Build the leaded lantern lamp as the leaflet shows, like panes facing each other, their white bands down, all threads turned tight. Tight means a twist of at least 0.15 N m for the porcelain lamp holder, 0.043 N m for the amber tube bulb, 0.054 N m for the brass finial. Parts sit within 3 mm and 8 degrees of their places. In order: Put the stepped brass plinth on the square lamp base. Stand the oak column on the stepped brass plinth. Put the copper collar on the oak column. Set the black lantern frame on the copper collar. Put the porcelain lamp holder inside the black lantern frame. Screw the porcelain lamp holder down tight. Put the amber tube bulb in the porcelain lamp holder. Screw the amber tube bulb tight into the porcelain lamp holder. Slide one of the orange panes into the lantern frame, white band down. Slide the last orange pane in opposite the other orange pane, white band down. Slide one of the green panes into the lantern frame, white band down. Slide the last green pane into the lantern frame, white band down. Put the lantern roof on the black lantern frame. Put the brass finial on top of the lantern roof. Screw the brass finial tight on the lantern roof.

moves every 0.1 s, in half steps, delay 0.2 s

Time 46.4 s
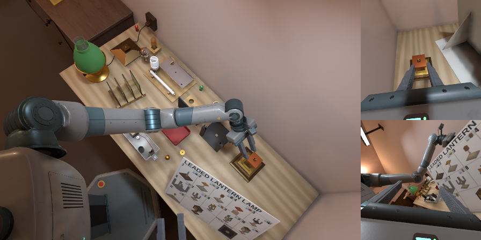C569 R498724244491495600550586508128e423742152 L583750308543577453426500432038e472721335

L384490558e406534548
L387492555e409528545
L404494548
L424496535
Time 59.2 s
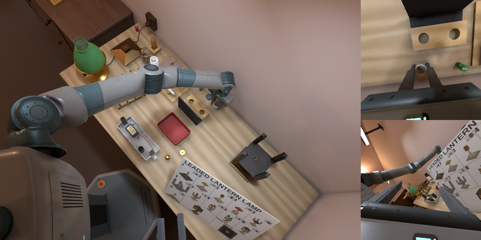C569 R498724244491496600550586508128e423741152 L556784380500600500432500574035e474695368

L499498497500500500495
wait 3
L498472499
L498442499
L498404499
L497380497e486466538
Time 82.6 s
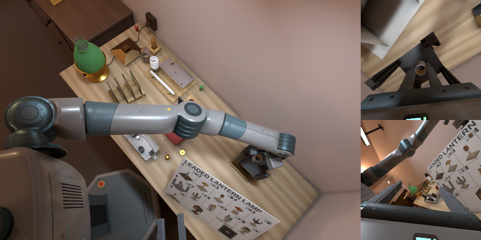C569 R498724243491495600550586508128e423741152 L593753301500600500483500598035e510671318

L496496501500506500500
hold
hold
hold
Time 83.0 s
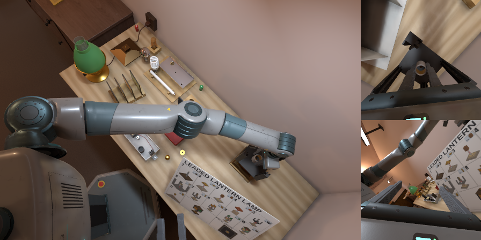C569 R498724243491495600550586508128e423741152 L593753301500600500505500600035e510671318

L496496501500500500511
hold
hold
hold
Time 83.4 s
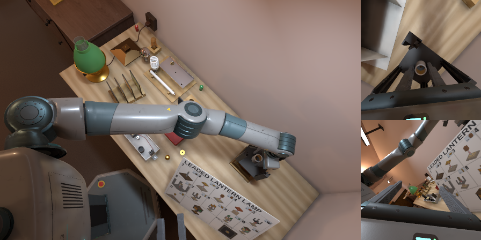C569 R498724243491495600550586508128e423741152 L593753301500600500505500600046e510671318

L495498503500474500500
L495498503500430500500
L495498503500392500500
L494498500500370500500
L494498500500362500500
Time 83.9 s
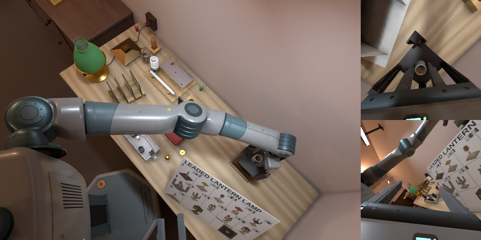C569 R498724243491495600550586508128e423741152 L593753301500600500491500600046e510671317

L496496501500360500500e498508485
L496496501500358500500
L496498501500358500500
L496498501500358500500
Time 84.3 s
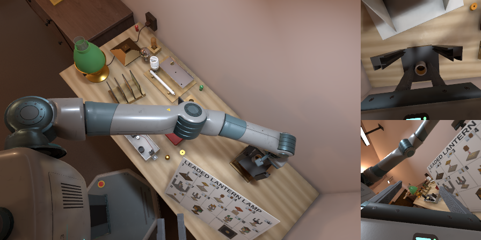C569 R498724243491495600550586508128e423741152 L593753301500600500424500565046e510672317

L496498501500360500500
L496498501501360498500
L496498501501360498500
L496498501501358498500
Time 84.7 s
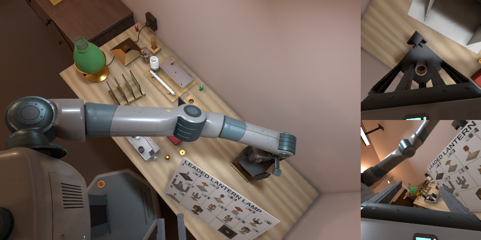C569 R498724243491495600550586508128e423742151 L593753301499600500401499487046e510673316

L496496501500358500500
L496496501500358500500
L496496501498360499500
L496496501501360498500
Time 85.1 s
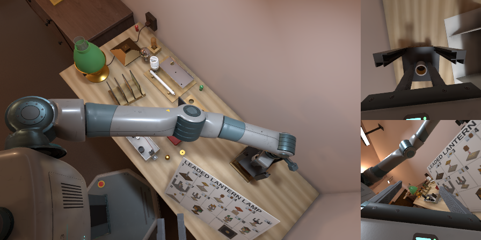C569 R498724243491495600550586508128e423742151 L593753301500600500442500418046e509674316

L495498503501358498500
L496498501500358500500e499506483
L496498501500358500500
L494498498500360500500
